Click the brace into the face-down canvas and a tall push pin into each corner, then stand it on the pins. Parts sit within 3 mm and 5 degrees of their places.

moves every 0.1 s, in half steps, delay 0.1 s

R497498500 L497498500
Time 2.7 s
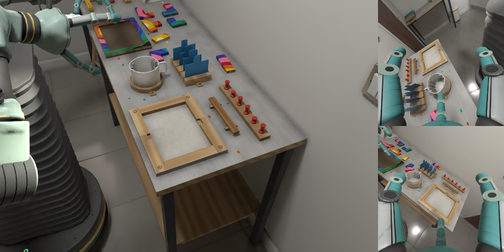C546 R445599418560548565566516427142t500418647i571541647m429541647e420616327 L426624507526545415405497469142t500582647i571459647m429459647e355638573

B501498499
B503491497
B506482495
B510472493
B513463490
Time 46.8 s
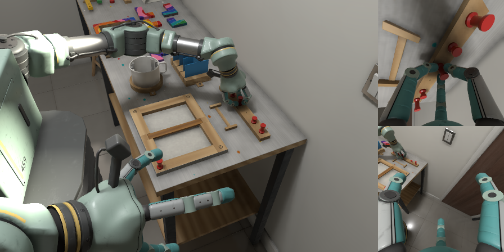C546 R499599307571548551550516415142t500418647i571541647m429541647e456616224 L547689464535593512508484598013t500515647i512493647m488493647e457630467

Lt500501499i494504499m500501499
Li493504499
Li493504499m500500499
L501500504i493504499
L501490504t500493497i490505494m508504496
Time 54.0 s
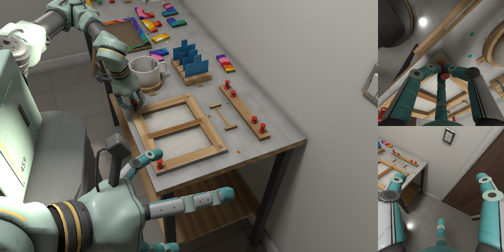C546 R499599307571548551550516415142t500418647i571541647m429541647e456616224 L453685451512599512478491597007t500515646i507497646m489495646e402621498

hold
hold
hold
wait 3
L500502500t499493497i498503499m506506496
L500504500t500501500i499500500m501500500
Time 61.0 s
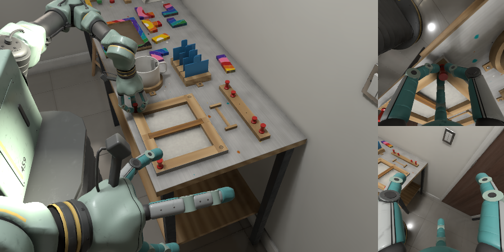C546 R499599308571548551550516415142t500418647i571541647m429541647e456616224 L454686452503600504478497598019t500519647i512493646m483490646e401621498

L543424491502508493500t500504500i507495501m497499500
L580442481502510490500
L612464474503512489500i502499500
L635484470504512486500
L645492469504512486500
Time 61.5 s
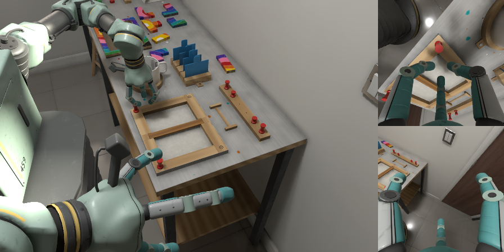C546 R499599307571548551550516415142t500418647i571541647m429541647e456616224 L469676449510599504484497599030t500523647i520489647m480488646e414621496

L648496466504514486500
L648496466504514486500e610510452
L648498466504514486500e606508447
L649496468504514483500e603504441
L649498468505514485500
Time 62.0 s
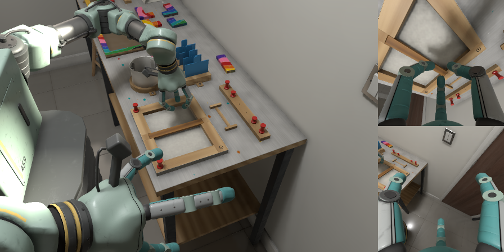C546 R499599307571548551550516415142t500418647i571541647m429541647e456615224 L498676443518598505493496600030t500523647i520489647m480488646e435623487

L649498468505514485500
L649496468502512485500
L649498468502512485500
L647496469502512485500
L646496468504514483500
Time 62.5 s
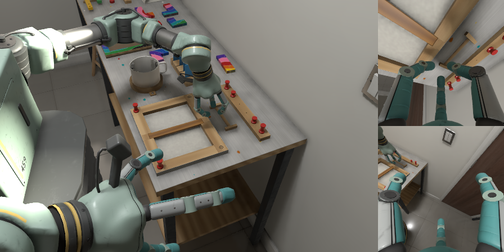C546 R499599307571548551550516415142t500418647i571541647m429541647e456616224 L527676437528596505501495600030t500523647i520489647m480488647e453624473

L639496469504514483500
L629498472504514483500
L613502476502512487500
L599506481502508490500
L586512482
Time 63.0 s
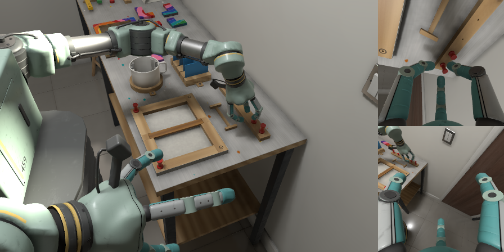C546 R499599307571548551550516415142t500418647i571541647m429541647e456615224 L552677431536593504509492599030t500523647i520489647m480488647e466625457

L573516485
L550512490
hold
hold
L501498501
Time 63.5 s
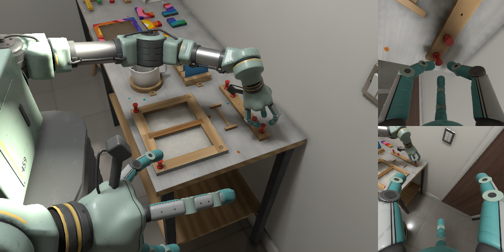C546 R499599307571548551550516415142t500418647i571541647m429541647e456615224 L562679429537593504510492599030t500523647i520489647m480488647e472625446

hold
hold
hold
L496498501
hold
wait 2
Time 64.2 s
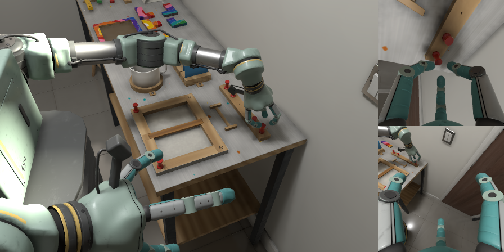C546 R499599307571548551550516415142t500418647i571541647m429541647e456615224 L563679429537593504510492599030t500523647i520489647m480488647e472625445

hold
hold
hold
hold
L494496503
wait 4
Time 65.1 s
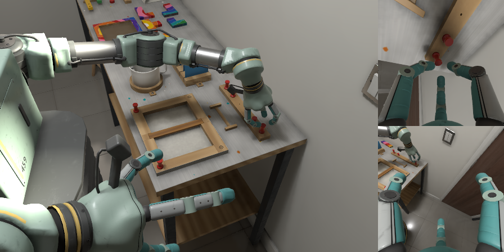C546 R499599307571548551550516415142t500418647i571541647m429541647e456615224 L562679429537593504509492599030t500523647i520489647m480488647e472625446

L496514501
L494528503
L494540503
L494542503t500496500i496502500m503502500
L494542503t500495500m504502500
L496538501t500495500i495503500m504502500
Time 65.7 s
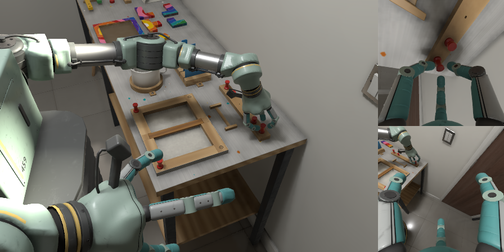C546 R499599307571548551550516415142t500418647i571541647m429541647e456615224 L562685430537593504510492599026t500521647i518490647m481489647e471629445

L496526501t500495500i495503500m504503500
Lt500495500i495503500m504503500
Lt500495500i495503500m504503500
Lt500495500i501500500m505502500
Lt500499500i499500500m501500500
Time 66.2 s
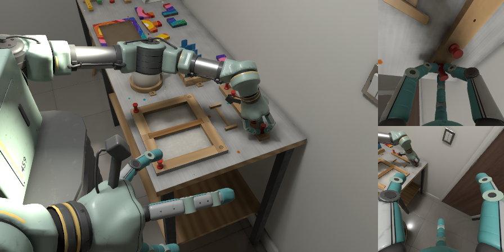C546 R499599307571548551550516415142t500418647i571541647m429541647e456615224 L562689429537593504510492599013t500514647i512493647m487493647e471631445

L497502503501500501500t500494497i492505496m508504496
Lt500489494i485509491m514509491
L497500503t500485491i480512487m519511487
Lt500486492i482511488
L500498503
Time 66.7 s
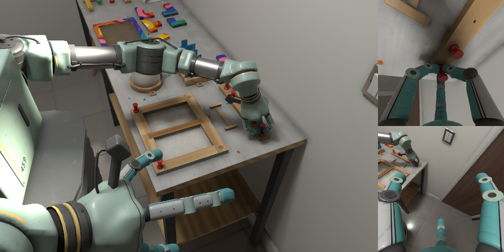C546 R499599307571548551550516415142t500418647i571541647m429541647e456616224 L561689429537593505510491599009t500511646i511493646m489492646e471630444

L500486503
L500472503m517512489
L497460503
L494452500
L486454496
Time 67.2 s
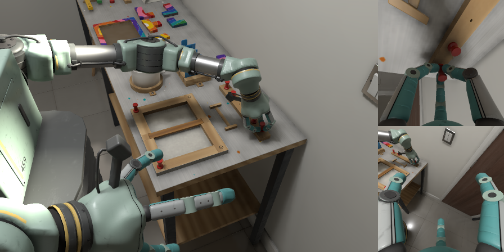C546 R499599307571548551550516415142t500418647i571541647m429541647e456616224 L562685430537593505510491599008t500511646i511495646m489492646e471628445

L475464490500502503500
L456474481498504510500
L436482471498506518500
L413486460497508524500
L396488451497510530500i482508489m516513489
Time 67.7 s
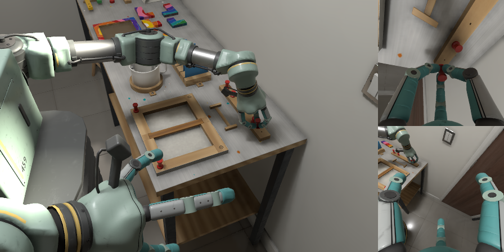C546 R499599307571548551550516415142t500418647i571541647m429541647e456616224 L553680425530595503513493599008t500511646i510495646m489493646e470625450

L394488448496510531500
L399490451496510531500
L411496459497508524500
L424502466499506517500i486509491
L435510470
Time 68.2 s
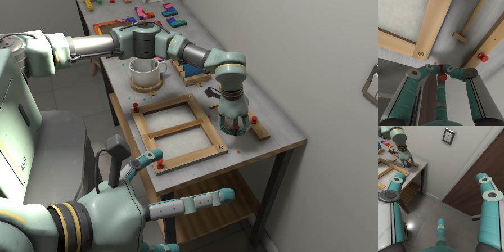C546 R499599307571548551550516415142t500418647i571541647m429541647e456616224 L535679416514599500519497598007t500512646i508494645m488494646e467623455

L446514476
L461512484
hold
L489502497499500501500
hold
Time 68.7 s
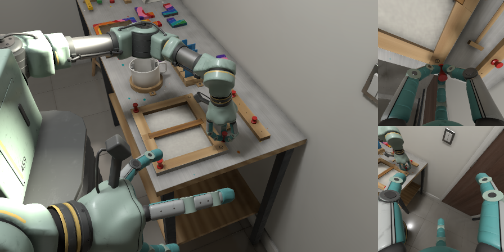C546 R499599307571548551550516415142t500418647i571541647m429541647e456616224 L528682413512599500520497598007t500512646i508495645m488494646e466624457

hold
hold
Li488509492m518511488
hold
hold
hold
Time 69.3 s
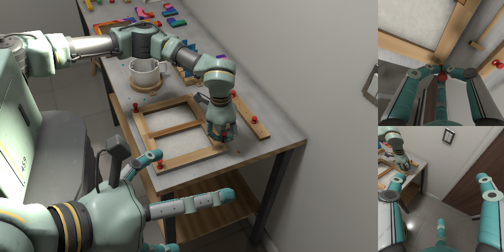C546 R499599307571548551550516415142t500418647i571541647m429541647e456616224 L528682413511599500520498598007t500512646i508495645m488494646e466624457

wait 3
L494502500501500499500
L492506497502500496500
L490512495
L490512495500500494500
L492512497
L494512497
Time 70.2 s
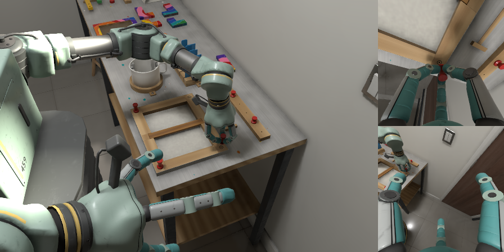C546 R499599307571548551550516415142t500418647i571541647m429541647e456616224 L527684412514599501520497598007t500512646i508495645m488494646e465626458

L497512500
L499510501
L499510501t499486492i489509492m519511487
L497508503
L496506501
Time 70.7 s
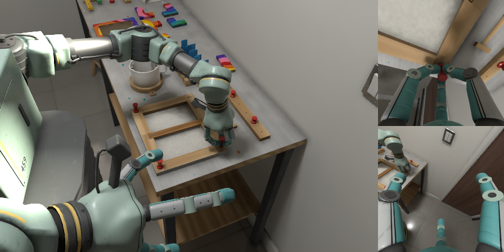C546 R499599307571548551550516415142t500418647i571541647m429541647e456616224 L527686412514599500520497598007t500512646i508495645m488494646e465628457

hold
hold
hold
L499504501
L499510501
L499518501t499486492i490509493
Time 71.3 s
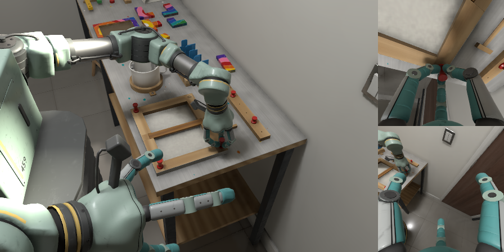C546 R499599307571548551550516415142t500418647i571541647m429541647e456616224 L527687412514599500520497598007t500512646i508495645m488494646e465629457

L499522501t499486492
L499526501t499486492m518511488
L500532503t499485492
L500532503501500501500t499485492
Lt500486493i485508491m518508490
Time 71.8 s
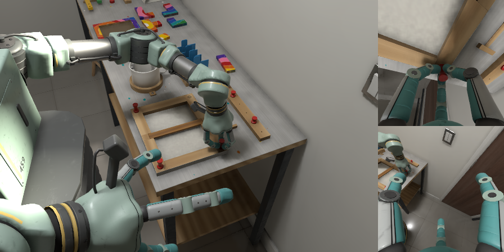C546 R498599307571547551550516415142t500418647i571541647m429541647e456616224 L527689411515599500520497598007t500513646i508496644m488495645e465630457

hold
L500528503
L500516503
L497500503
L497490503
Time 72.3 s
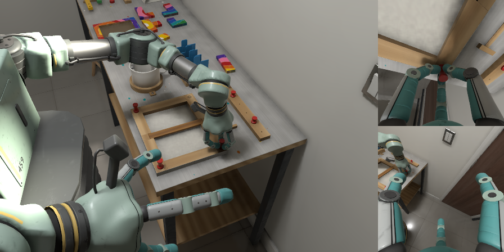C546 R499599307571548551550516415142t500418647i571541647m429541647e456616224 L527689411515599501520496598007t500512646i508495644m488495645e465630457

L497482503
L496480501
hold
Li485510490m518510489
hold
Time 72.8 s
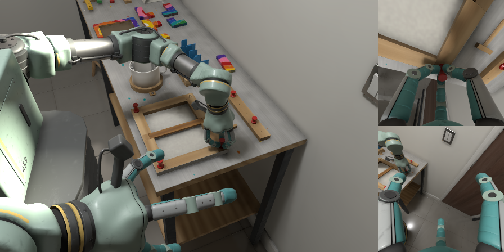C546 R499599307571548551550516415142t500418647i571541647m429541647e456615224 L527687412514599501520496598007t500512646i508495645m488494646e465628457

hold
hold
hold
hold
hold
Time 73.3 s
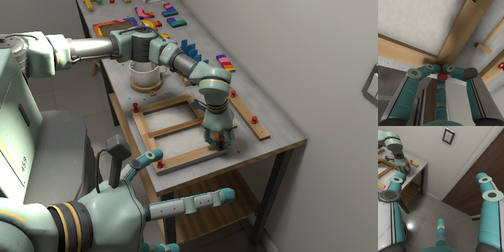C546 R499599307571548551550516415142t500418647i571541647m429541647e456616224 L527687412514599501520496598007t500512646i508495645m488494646e465628457

L499502501
L499508501t500490495i488507492m514508492
L499512501t500496499i496502498m505503498
Lt500501500i501500500m499500500
Lt500502500i502499500m498499500
L496494501t500503499i503498499m498498499
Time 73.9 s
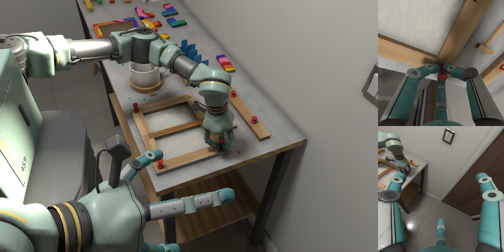C546 R499599307571548551550516415142t500418647i571541647m429541647e456616224 L527688412514599501520496598011t500514647i509494645m486493646e465629457

L496474501t500504500i503498500m497498500
L497450506501500499500t500507500i508495501m494496500
L502430526502498496500t500506500i508496501
L504424553503496494500i507497501
L510442588506496492500t500502500i504498501
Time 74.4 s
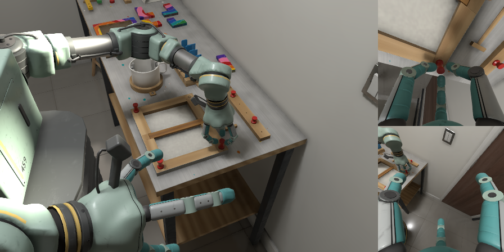C546 R499599307571548551550516415142t500418647i571541647m429541647e456616224 L527680414516599502519495598027t500522646i518490646m480489646e464624459

L512464618508496490500
L516484640509494489500
L517494650508494488500
L516498652508494488500
L516498652508494488500
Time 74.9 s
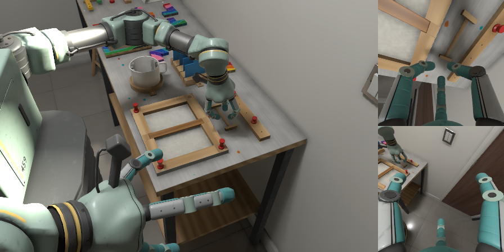C546 R499599307571548551550516415142t500418647i571541647m429541647e456616224 L531676439522597507515489598030t500523646i520489646m480489646e456620470

L516498652509494489500
L517498650511494488500
L515498645509494486500
L514500635509494486500
L514502622508494488500
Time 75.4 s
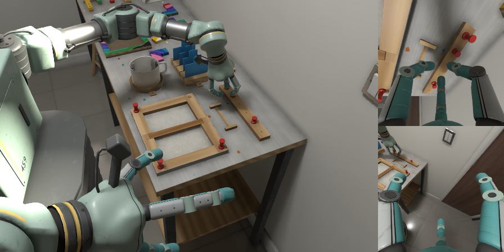C546 R499599307571548551550516415142t500418647i571541647m429541647e456616224 L535676467529595514510483598030t500523646i520489646m480489646e449621477

L510506607
L510512591
L507516577
L506514554
hold
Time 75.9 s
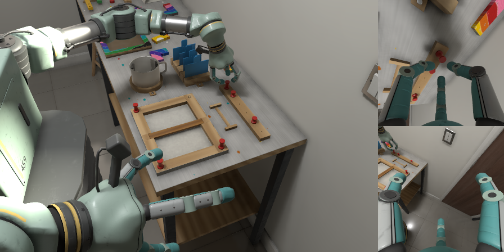C546 R499599307571548551550516415142t500418647i571541647m429541647e456616224 L537679485532593516508480598030t500523646i520489646m480489646e447622478

hold
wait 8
L499496499
hold
hold
L497512497501500499500
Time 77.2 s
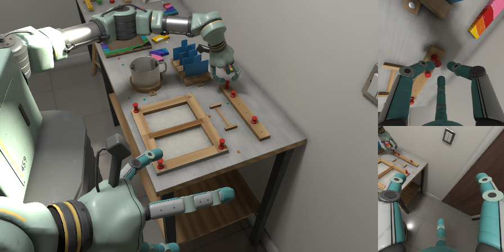C546 R499599307571548551550516415142t500418647i571541647m429541647e456616224 L537679487532593516508480598030t500523646i520489646m480489646e448622478

L497528497
L496540498
L497540500t500496500i497502500m503501500
L497538500i496502500m504501500
L497536500t500496500i496502500m504502500
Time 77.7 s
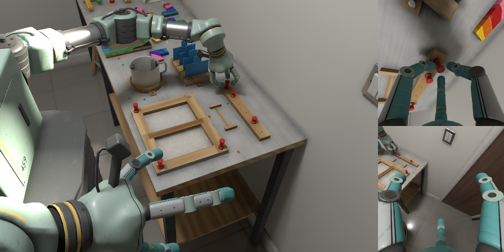C546 R499599307571548551550516415142t500418647i571541647m429541647e456616224 L537686486533593517508479598025t500520646i518490647m482490646e447626477

L497526500t500496500i496502500m504502500
Lt500496500i496502500m504502500
Lt500496500i496503500m504502500
Lt500496500i501500500m504502500
Lt500501500m504502500
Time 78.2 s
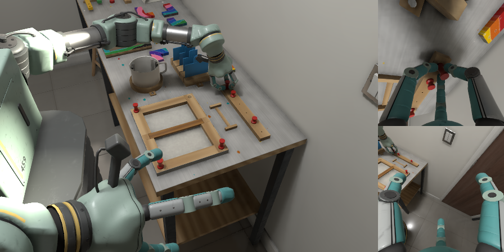C546 R499599307571548551550516415142t500418647i571541647m429541647e456616224 L537689486533593517508479598014t500515647i513492647m487492646e447628477

Lt500501500m504502500
Lm504503500
Lt500499500m500501500
L497496500t500494497i494503497m506504496
L499486501
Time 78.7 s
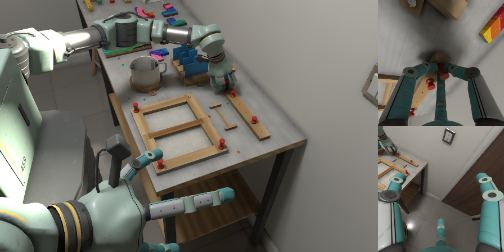C546 R499599307571548551550516415142t500418647i571541647m429541647e456616224 L537689486533593517508479598012t500515647i514492646m490494646e448628477

L497472500t500493497i493504497m507504496
L497458500i493504497m507505496
L493452498t500493497i491505496m507506495
L483456493500500503500t500493497i490506495m508507495
L472466490498498504500t500492496m509508494
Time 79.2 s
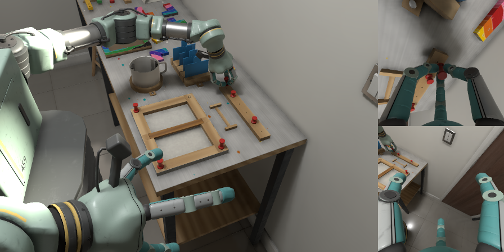C546 R499599307571548551550516415142t500418647i571541647m429541647e456616224 L537683486532593517508479598008t500514646i511493645m492494645e447625478

L451476482495498510500t500491496i491505495m510508494
L432482475492498515500t500490495i490506494m510508493
L407486466489498521500t500489495i489506494m511509493
L389488458485496525500t500488494i488507493m512510492
L383490454483496526500i487508492m513510491
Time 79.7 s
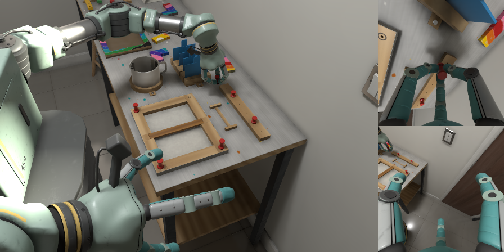C546 R499599307571548551550516415142t500418647i571541647m429541647e456616224 L524680481523596513508485599008t500513646i511494645m492495645e440621484

L389492458483496526500t500487493i486508491m514511490
L404496463488498522500
L420502468492498515500
L433510474
L444514477
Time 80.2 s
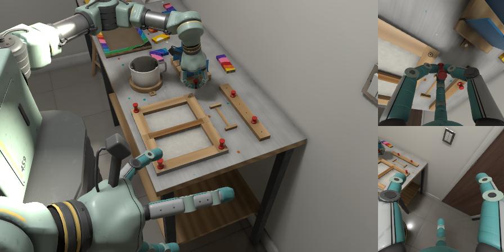C546 R499599307571548551550516415142t500418647i571541647m429541647e456616224 L506680474511599506508493599007t500513646i511494645m493495645e431620489

L460512485
L476506492499500501500
hold
hold
Lt500486493i486509491m513512490
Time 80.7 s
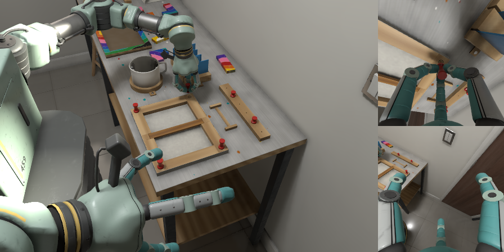C546 R499599308571548551550516415142t500418647i571541647m429541647e456616224 L501682472510599505507494600007t500513646i511494645m493495645e428621491

L499498499
hold
hold
hold
hold
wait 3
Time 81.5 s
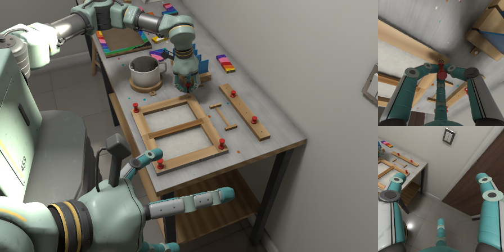C546 R499599307571548551550516415142t500418647i571541647m429541647e456616224 L501682472510599505507494600007t500513646i511494644m492495645e428621491

hold
L500502500503500503500
L504508499504500504500
L507512499507500507500
L508512500507500507500m512512491
L506512500
L503512500
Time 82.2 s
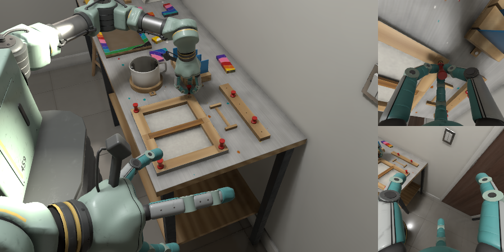C546 R499599307571548551550516415142t500418647i571541647m429541647e456616224 L502684472506599508508491599007t500513646i510494644m492496645e432621489

L500510500
L497510500
L497508500
L497510500
hold
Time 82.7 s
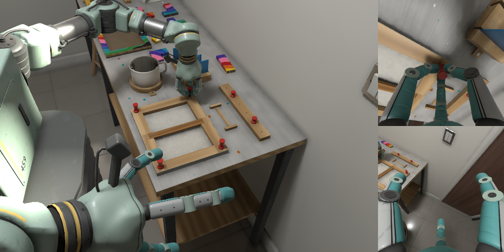C546 R499599307571548551550516415142t500418647i571541647m429541647e456616224 L502687472505599509508491599007t500514646i510494644m492496645e432622488

hold
hold
hold
L499502499
L499508499
L499516499
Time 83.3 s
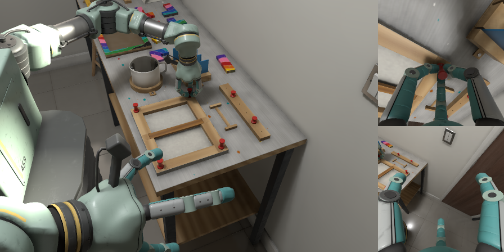C546 R499599307571548551550516415142t500418647i571541647m429541647e456616224 L502688472505599509508491599007t500514646i510494644m492496645e432623488

L499522501
L499526501
L499532501
L500532503
Lm516508490
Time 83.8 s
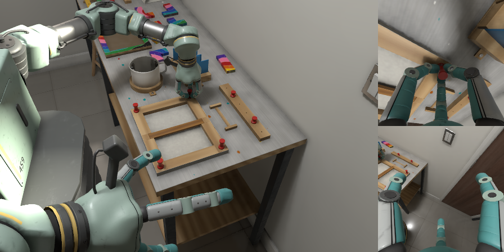C546 R499599307571547552550516415142t500418647i571541647m429541647e456616224 L502689472506599509507491599007t500514646i511495643m492497645e432624488

hold
L498528504
L497516503t500487493i487506493m514507491
L497500503t500491496i492504497m509504495
L496490501t500493497i494502499m506503497
